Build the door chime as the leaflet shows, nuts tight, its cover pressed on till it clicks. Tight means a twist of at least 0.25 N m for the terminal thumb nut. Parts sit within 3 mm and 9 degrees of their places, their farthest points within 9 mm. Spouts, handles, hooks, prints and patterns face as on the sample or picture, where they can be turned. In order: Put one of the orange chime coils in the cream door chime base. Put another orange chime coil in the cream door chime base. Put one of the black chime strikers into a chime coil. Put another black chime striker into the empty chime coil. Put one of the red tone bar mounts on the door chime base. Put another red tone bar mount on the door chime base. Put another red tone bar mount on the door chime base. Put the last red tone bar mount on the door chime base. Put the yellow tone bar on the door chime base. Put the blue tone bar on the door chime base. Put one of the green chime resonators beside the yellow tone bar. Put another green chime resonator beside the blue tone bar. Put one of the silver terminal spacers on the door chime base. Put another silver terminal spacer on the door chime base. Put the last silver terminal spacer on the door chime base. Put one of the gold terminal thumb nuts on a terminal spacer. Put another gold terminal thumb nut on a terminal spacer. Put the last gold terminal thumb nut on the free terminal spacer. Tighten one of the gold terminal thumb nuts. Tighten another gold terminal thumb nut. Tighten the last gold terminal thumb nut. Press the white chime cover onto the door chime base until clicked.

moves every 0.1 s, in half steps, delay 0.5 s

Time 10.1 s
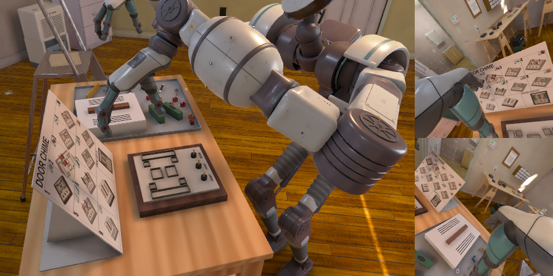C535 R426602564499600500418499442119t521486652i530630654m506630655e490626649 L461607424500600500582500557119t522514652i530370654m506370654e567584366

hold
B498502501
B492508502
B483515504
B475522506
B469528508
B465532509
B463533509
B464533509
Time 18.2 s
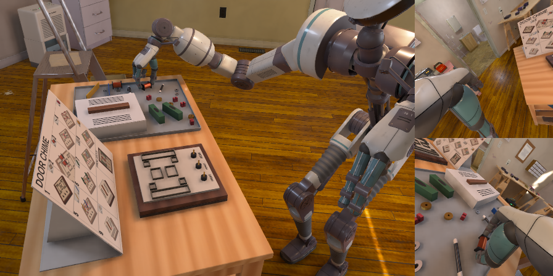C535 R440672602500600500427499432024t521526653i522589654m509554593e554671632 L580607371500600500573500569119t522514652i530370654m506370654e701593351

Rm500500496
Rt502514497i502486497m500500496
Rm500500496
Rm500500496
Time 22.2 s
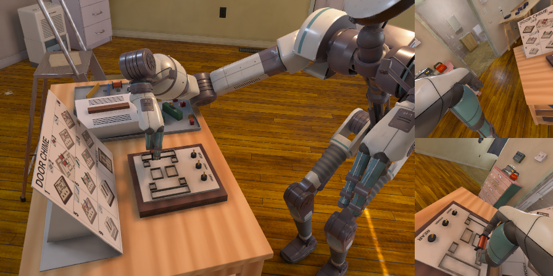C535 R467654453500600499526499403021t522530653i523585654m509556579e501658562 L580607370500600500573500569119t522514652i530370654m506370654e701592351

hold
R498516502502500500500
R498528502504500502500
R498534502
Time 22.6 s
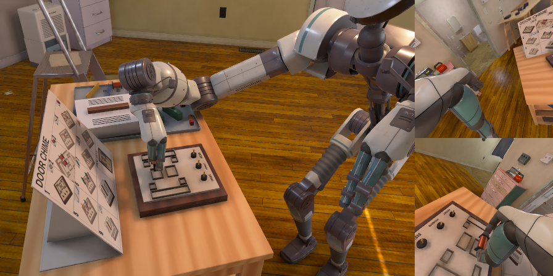C535 R469657448500600499530499405021t522530653i523585654m509556579e501660558 L580606371500600500573500568119t522514652i530370654m506370654e701592351

R500534504
R496502503500500500500 B500500500
hold
hold
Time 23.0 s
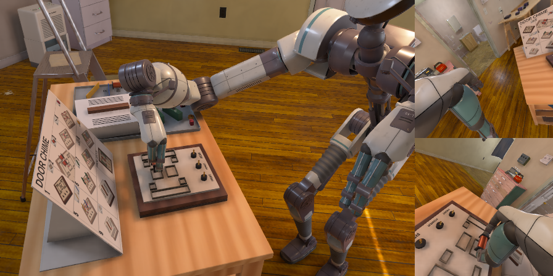C535 R468658447500600498530498405021t522530653i523585654m509556579e501660558 L580607370500600500573500569119t522514652i530370654m506370654e701592351

hold
hold
R496504503
Re492482519
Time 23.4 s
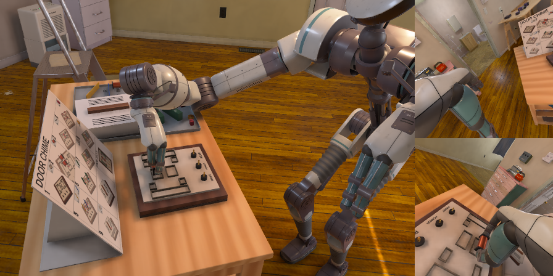C535 R468660447497600500530501405021t522530653i523585654m509556579e501660558 L581607370500600500573500569119t522514652i530370654m506370654e701592351

Re481458536
Re476444545
Re477442543
Re479442542
Re481440538
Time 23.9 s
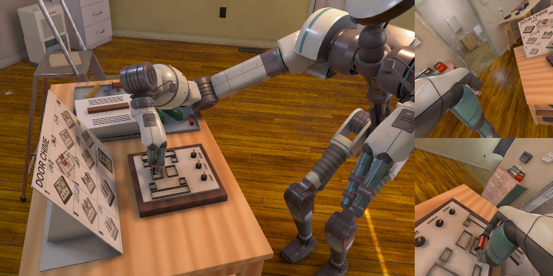C535 R468660447497600500530501405021t522530653i523585654m509556579e501660558 L581606370500600500573500569119t522514652i530370654m506370654e701592351

R500500500498500498500e482440534
Re484442530
Re486442529
Re487442525
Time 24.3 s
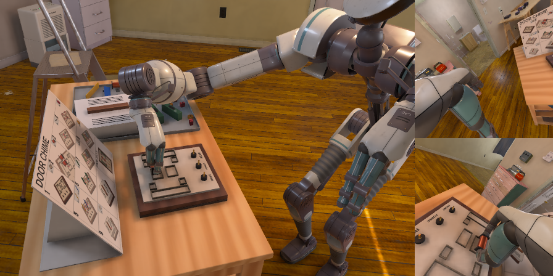C535 R467661447497600500530501405021t522530653i523585654m509556579e497650566 L579607371500600500573500569119t522514652i530370654m506370654e701592351

R500500502e489444523
Re490446517
Re492446515
Re492446513
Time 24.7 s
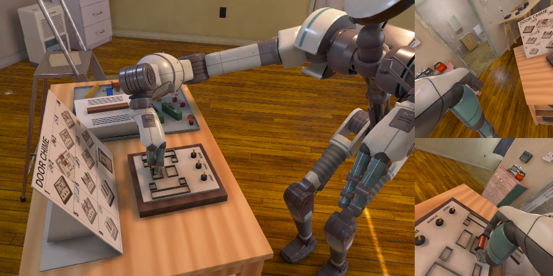C535 R468661447498600500530501405021t522530653i523585654m509556579e493638572 L580607370500600500573500569119t522514652i530370654m506370654e701592351

Re493446511
Re495448511
Re495452505
R500500500e496450503
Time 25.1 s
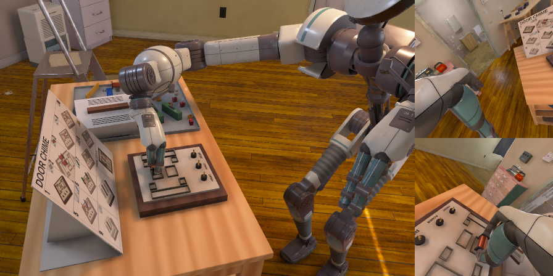C535 R468661447498600500530501405021t522530653i523585654m509556579e490625577 L580606370500600500573500569119t522514652i530370654m506370654e701592351

Re497448506
Re498456502
hold
hold
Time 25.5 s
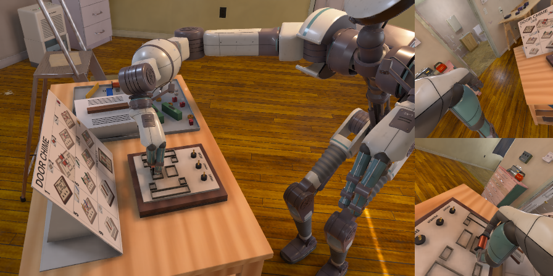C535 R468661447498600500530500405020t522530653i523585654m509556579e489614579 L580607370500600500573500569119t522514652i530370654m506370654e701592351

hold
R504508500
R506514499502502498500
R504516499
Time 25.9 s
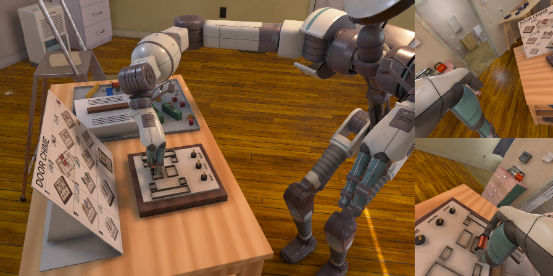C535 R467661447498600500530500405020t522530653i523585654m509556579e488604579 L580606370500600500573500569119t522514652i530370654m506370654e701592351

R500512500
R500512502
R500510500
hold
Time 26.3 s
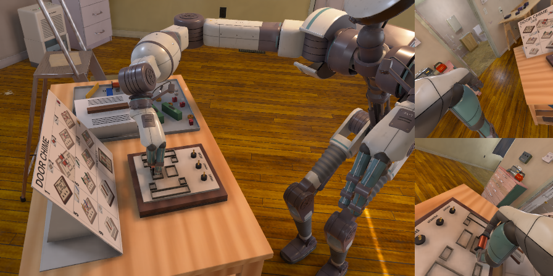C535 R468661447498600500530500405020t522530653i523585654m509556579e488604580 L580607370500600500573500569119t522514652i530370654m506370654e701592351

R500508500
hold
hold
R500500500
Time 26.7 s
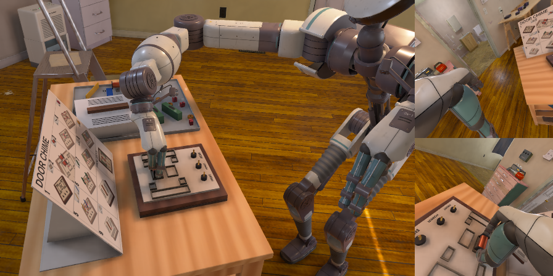C535 R468664447499600500529501404020t522530653i523584654m509556579e488605579 L580607370500600500573500569119t522514652i530370654m506370654e701592351

R500494502
hold
R498496502
R498502502
R498506500
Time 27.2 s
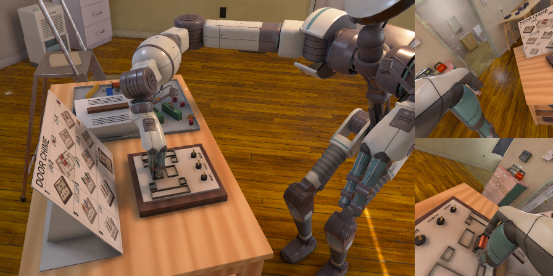C535 R468664447499600500529500404020t522530653i523584654m509556579e488605579 L580606370500600500573500569119t522514652i530370654m506370654e701592351

R500508500
R500506500
hold
R500502500
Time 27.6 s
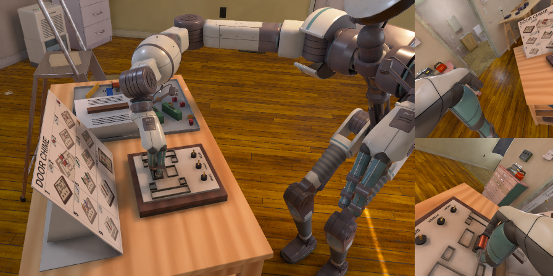C535 R468663447499600501529501404020t522530653i523584654m509556579e488605579 L580607370500600500573500569119t522514652i530370654m506370654e701592351

hold
hold
R500502500t501507499i501494499
Rt500499500i500499500
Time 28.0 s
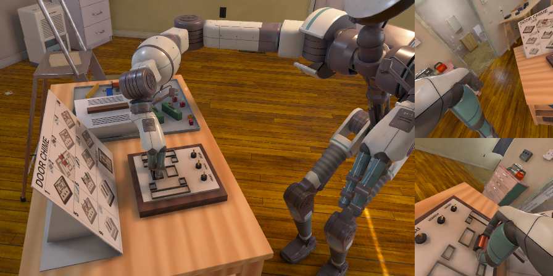C535 R468665448499600500529501404020t522530653i523584654m509556579e488605579 L580607370500600500573500569119t522514652i530370654m506370654e701592351

Ri500501500
Rt500499500
Ri500501500
Rt500499500i500501500
Rt500496500i499503500
Ri499503500
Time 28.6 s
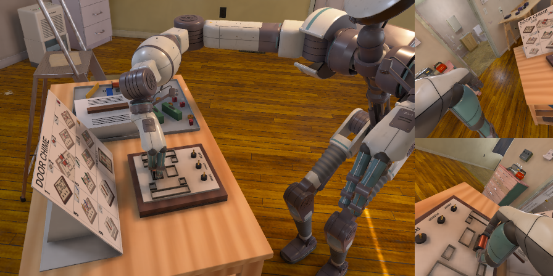C535 R468665447498600501529501404021t522529653i523585654m509556579e488605579 L580607370500600500573500569119t522514652i530370654m506370654e701592351

hold
Rt500499500i500501500m500500501
Ri500502500m500499507
Rt500499500m500498509
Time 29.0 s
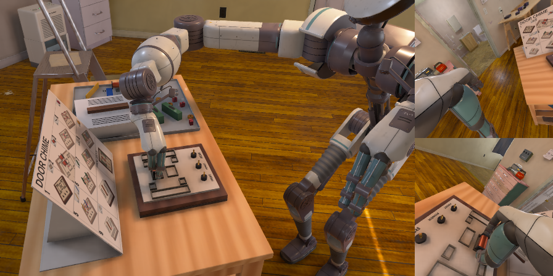C535 R468665448499600501529501404023t522528653i523586654m509556579e488605579 L580607370500600500573500569119t522514652i530370654m506370654e701592351

Ri500502500m500498509
Rm500500507
Rm499500505
R500490502t500498500i500502500e500488502
R500470504m500500502
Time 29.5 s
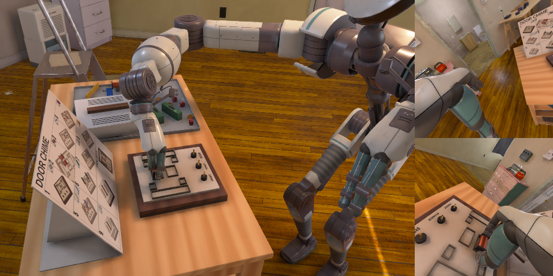C535 R468665448499600501529501404028t522524653i522590654m509556580e488605579 L580607370500600500573500569119t522514652i530370654m506370654e701592351

R492452519500506500500
R483448542500512500500
R473452569500520500500
R467458589500526500500e528480582
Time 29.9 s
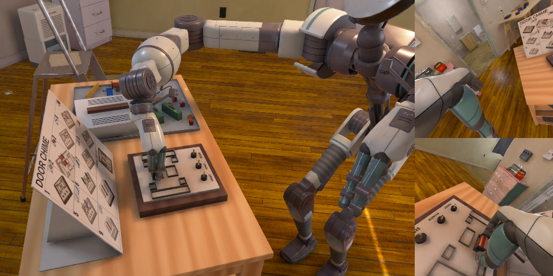C535 R468665448499600501529501404029t522524653i522592654m509554590e488605579 L580607370500600500573500569119t522514652i530370654m506370654e701592351

R462466598500528500500e534482587
R461474600500528500500e539488589
R460480600500530500500e542492586
R460484600500530500500e544494582
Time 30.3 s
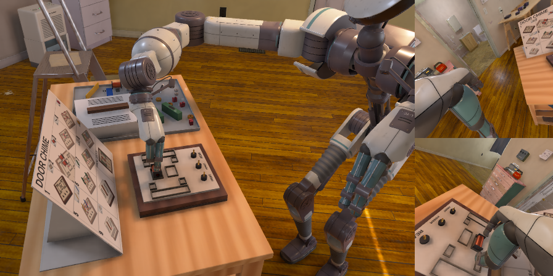C535 R466657452498600501525501403031t522522653i522594654m509554593e489602584 L580607370500600500573500569119t522514652i530370654m506370654e701592351

R459486602500530498500e545496576
R459488602500530498500
R459490602500530500500
R459492602500530500500
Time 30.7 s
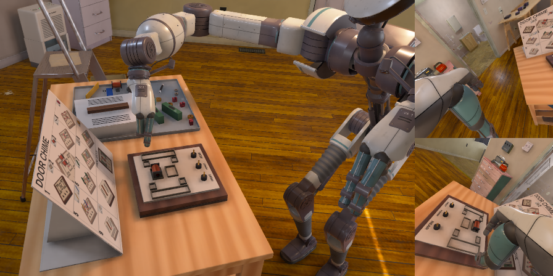C535 R459649472498600500506500400031t522522653i522594654m509554593e496598602 L580606370500600500573500569119t522514652i530370654m506370654e701592351

R459494604502530500500
R459496602502530500500
R459498602500530500500
R461498602500530500500
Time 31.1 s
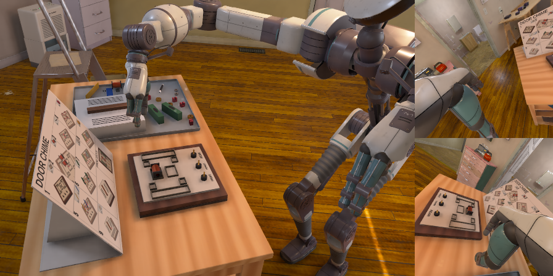C535 R450646493499600500484500401031t522522653i522594654m509554593e506598618 L580607370500600500573500569119t522514652i530370654m506370654e701592351

R459498604500530500500
R459500602500530500500
R459504602502530502500
R459504602502530502500
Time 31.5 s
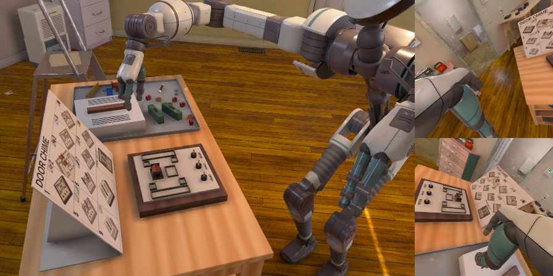C535 R441645515499600500462500407031t522522653i522594654m509554593e516598631 L580606370500600500573500569119t522514652i530370654m506370654e701592351

R461506602500530500500
R459508604500530500500
R459510602500530502500
R459510602502530502500
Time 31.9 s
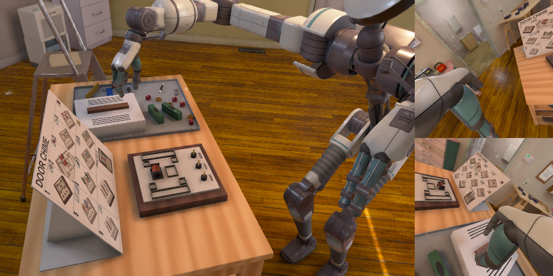C535 R433644537500600499443500418031t522522653i522594654m509554593e525599640 L580607370500600500573500569119t522514652i530370654m506370654e701592351

R459512602502530502500
R461516602500530500500
R461522602500530500500
R459526600502530502500
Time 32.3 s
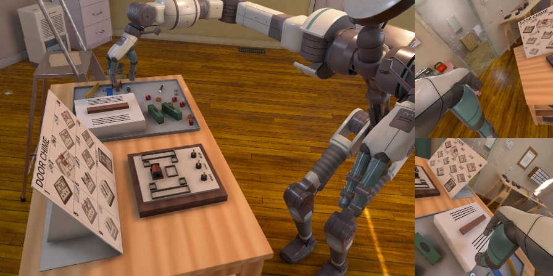C535 R424646559500600499426499432031t522522653i522594654m509554593e533598646 L580607370500600500573500569119t522514652i530370654m506370654e701592351

R462532594502528502500e505520507
R467540585502526500500e505524505
R472546567500522500500
R483552542502514502500
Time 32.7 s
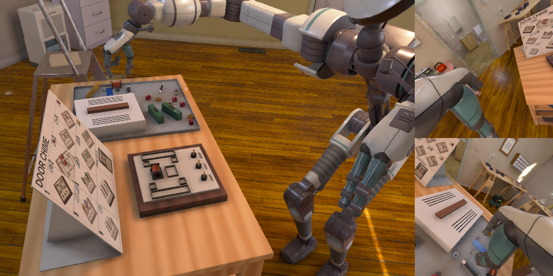C535 R416648580499600499413499450031t522522653i522594654m509554593e538597650 L580607370500600500573500569119t522514652i530370654m506370654e701592351

R494542517
hold
R500502500500500500500
hold
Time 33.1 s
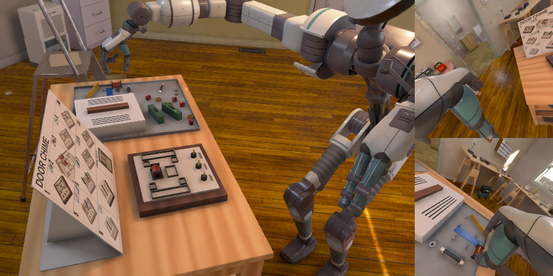C535 R408655600499600499405499469031t522522653i522594654m509554593e539599651 L580607370500600500573500569119t522514652i530370654m506370654e701592351

hold
R501508488
R503516476500498500500
R505524476
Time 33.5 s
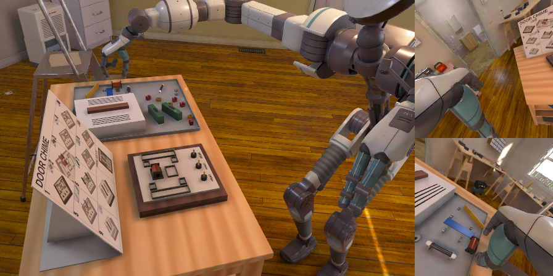C535 R406663606498600500403498475031t522522653i522594654m509554593e539599651 L580607370500600500573500569119t522514652i530370654m506370654e701592351

R502526486
R500526496
R500522500500500498500
R500518500
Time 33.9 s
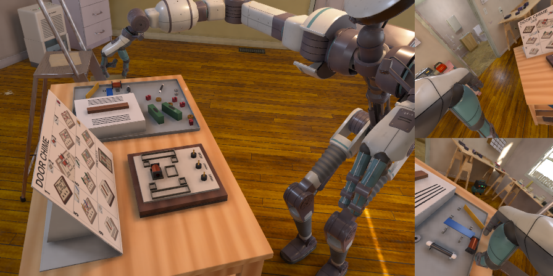C535 R406663605499600500403499475031t522522653i522594654m509554593e539599651 L580606370500600500573500569119t522514652i530370654m506370654e701592351

R500512498
R500506500
R500502500
hold
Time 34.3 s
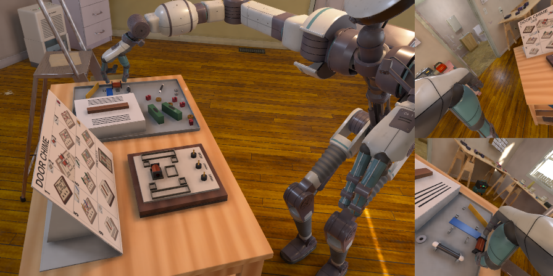C535 R406668602499600500404499474031t522522653i522594654m509554593e538599650 L580607370500600500573500569119t522514652i530370654m506370654e701592351

hold
Rt500501500i500499500
Rt500505500i500496500
hold
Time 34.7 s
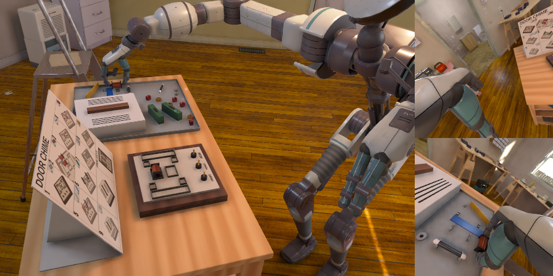C535 R406671602500600500403500474031t522522653i522594654m509554593e537599649 L580607370500600500573500569119t522514652i530370654m506370654e701592351

Ri500496500
Rt499503500i500496500
hold
Rt500503500i501496500
Rt500499500i500501500
Rt501505499i501495499m500500499
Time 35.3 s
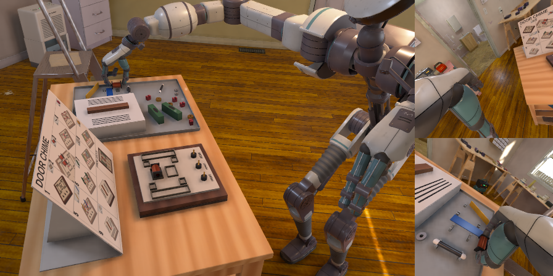C535 R406671602500600500403500474025t522526653i522590654m509554593e537599649 L580607370500600500573500569119t522514652i530370654m506370654e701592351

Rt501511498i501490498m500499496
Rt502514497i502486497
Rm500500496
Rt501514497i501486497m500500496
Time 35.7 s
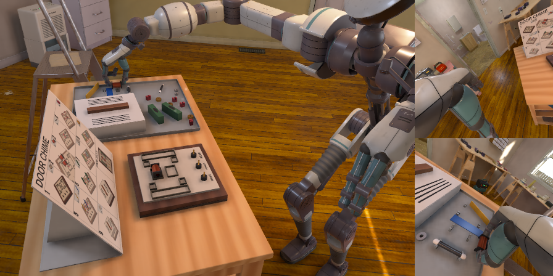C535 R406671602500600500403500474022t521528653i523587655m509554593e537599649 L580607370500600500573500569119t522514652i530370654m506370654e701592351

Rt501513498m500500496
Ri502486497m500500496
R500496500m500500496
R500484498
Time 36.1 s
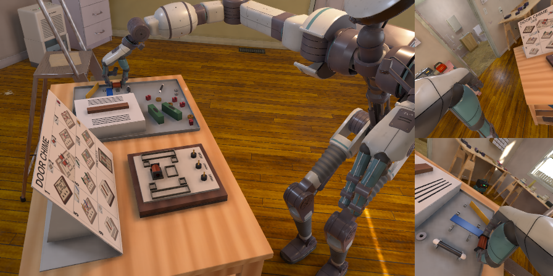C535 R406671602500600500403500474020t522529652i523586654m509553589e537599649 L580607370500600500573500569119t522514652i530370654m506370654e701592351

R503468494500498500500t501514497m500500496
R510458481500494500500
R519452462500488500500
R530452437500480500500m500502498e505504505
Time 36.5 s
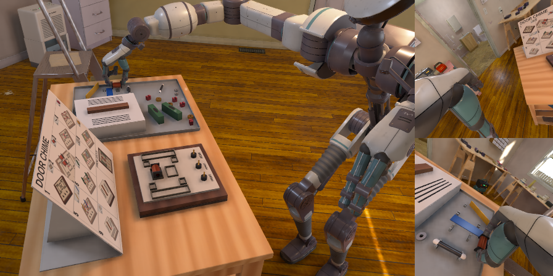C535 R406671602500600500403500474020t522529653i523586654m509554584e537599649 L580607370500600500573500569119t522514652i530370654m506370654e701592351

R540456418500474500500e504506502
R546464405500470500500e500504500
R546470401500470500500
R549476399500470498500
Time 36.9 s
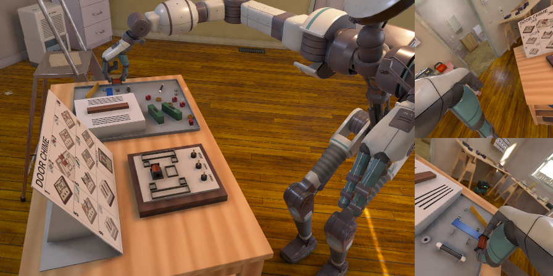C535 R408664599499600500404499471020t521529653i523586654m509554580e538599650 L580607370500600500573500569119t522514652i530370654m506370654e701592351

R549480397498468498500
R549484397498468498500
R549486397498468498500
R549488397498468500500
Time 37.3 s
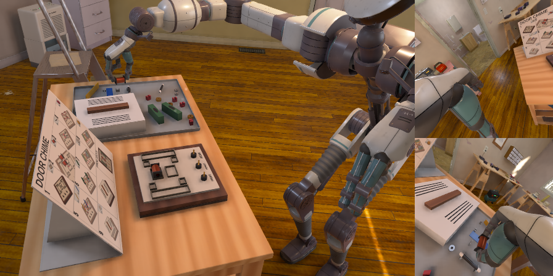C535 R416656582498600500412499453021t521529653i523586654m509556578e539599651 L580607370500600500573500569119t522514652i530370654m506370654e701592351

R549490395498468500500
R549492395500468498500
R549492397500468498500
R549494397498468498500
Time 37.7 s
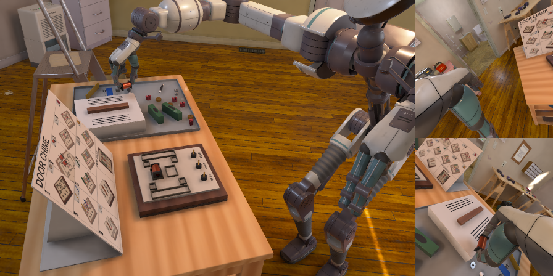C535 R426651560499600500424499435021t521529653i523586654m509556578e536599649 L580607370500600500573500569119t522514652i530370654m506370654e701592351

R551496397498470498500
R549496397498470500500
R549496397498468500500
R549498397498468500500e450496449
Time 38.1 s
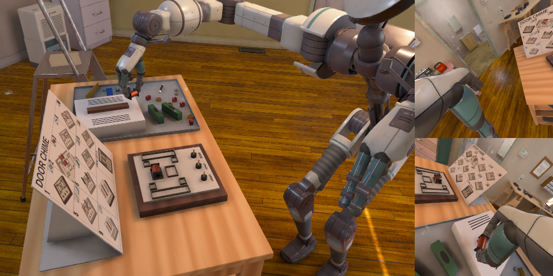C535 R437649538499600500441499419021t521529653i523586654m509556578e530598644 L580606370500600500573500569119t522514652i530370654m506370654e701592351

R549500395500468498500e448492445
R549500397500468500500e447492439
R549502397498468500500
R549502397498470500500
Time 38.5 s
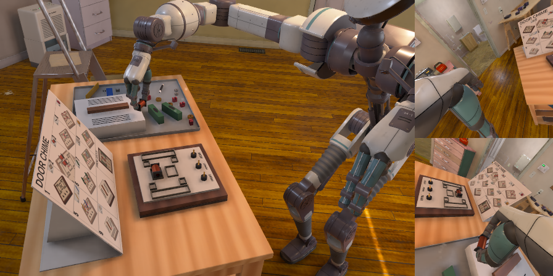C535 R447648516499600500461499408021t521529653i523586654m509556578e521599636 L580606370500600500573500569119t522514652i530370654m506370654e701592351

R549504397498470498500
R549506397500468498500
R549508397500468500500e452498414
R549512399498470500500e458498414
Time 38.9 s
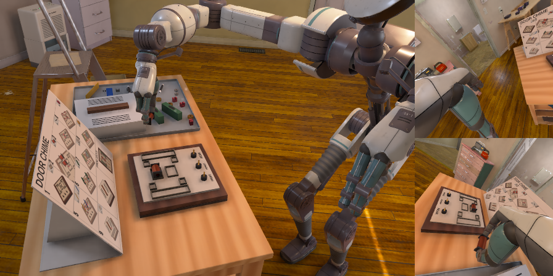C535 R458648495499600500484500401021t521529653i523586654m509556578e510598624 L580607370500600500573500569119t522514652i530370654m506370654e701592351

R546516405498472500500e462504415
R538520420498476500500e469510422
R530526439500480500500e477514439
R517526464498488500500e488510464
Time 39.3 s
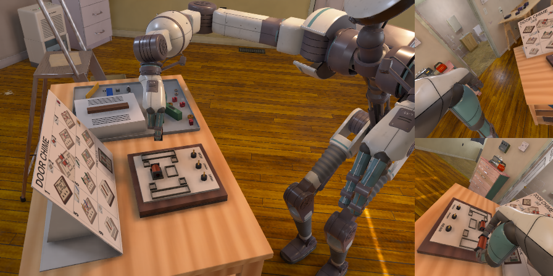C535 R468649472500600499507500400021t521529653i523586654m509556578e499599608 L580606370500600500573500569119t522514652i530370654m506370654e701592351

R508534487
R500518500
hold
R500500500
